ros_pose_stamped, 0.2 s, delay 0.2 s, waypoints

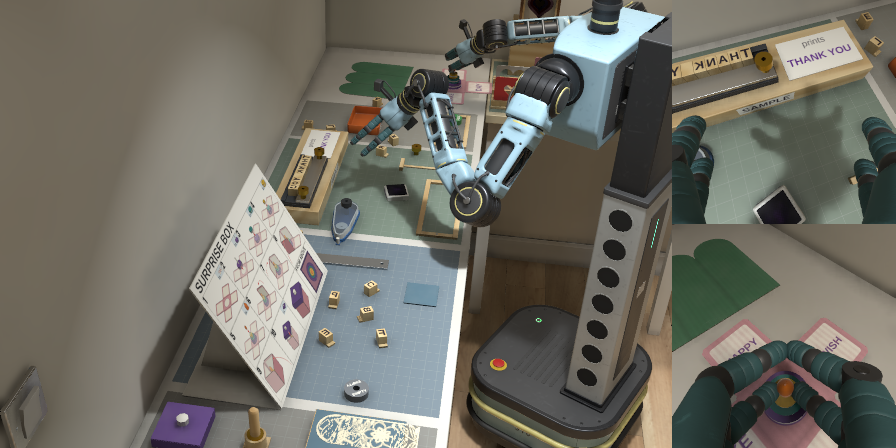R 623 -327 77, 71 -21 -67, -28 -96 0, 0, tips 19 -4 131, 19 8 131, -19 13 131, -19 -11 131. L 471 291 152, 64 9 -77, 14 -99 0, 112, tips 19 66 131, 19 -66 131, -19 -66 131, -19 66 131. Base. Camera -641 1844 1208, 51 -64 -57, -79 -62 0
right_pose: {position: {x: 0.6228, y: -0.3270, z: 0.0775}, orientation: {x: 0.904, y: -0.130, z: 0.403, w: 0.059}}
right_gripper: {position: 0.0000}
right_thumb: {thumb_x: 0.0186, thumb_y: -0.0041, thumb_z: 0.1308}
right_index: {index_x: 0.0186, index_y: 0.0084, index_z: 0.1309}
right_middle: {middle_x: -0.0186, middle_y: 0.0132, middle_z: 0.1308}
right_ring: {ring_x: -0.0186, ring_y: -0.0113, ring_z: 0.1312}
left_pose: {position: {x: 0.4712, y: 0.2911, z: 0.1517}, orientation: {x: -0.937, y: -0.067, z: -0.341, w: 0.022}}
left_gripper: {position: 0.1117}
left_thumb: {thumb_x: 0.0186, thumb_y: 0.0661, thumb_z: 0.1311}
left_index: {index_x: 0.0186, index_y: -0.0661, index_z: 0.1310}
left_middle: {middle_x: -0.0186, middle_y: -0.0661, middle_z: 0.1310}
left_ring: {ring_x: -0.0186, ring_y: 0.0661, ring_z: 0.1310}
base: {forward: 0.0000, left: 0.0000, turn_left: 0.000}

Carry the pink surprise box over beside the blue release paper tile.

right_pose: {position: {x: 0.6227, y: -0.3273, z: 0.0880}, orientation: {x: 0.904, y: -0.130, z: 0.403, w: 0.059}}
right_thumb: {thumb_x: 0.0186, thumb_y: -0.0021, thumb_z: 0.1298}
right_index: {index_x: 0.0186, index_y: 0.0033, index_z: 0.1287}
right_middle: {middle_x: -0.0186, middle_y: 0.0086, middle_z: 0.1291}
right_ring: {ring_x: -0.0186, ring_y: -0.0059, ring_z: 0.1294}
left_pose: {position: {x: 0.4714, y: 0.2912, z: 0.1516}, orientation: {x: -0.937, y: -0.062, z: -0.343, w: 0.019}}
base: {forward: -0.0005, left: 0.0000, turn_left: 0.000}
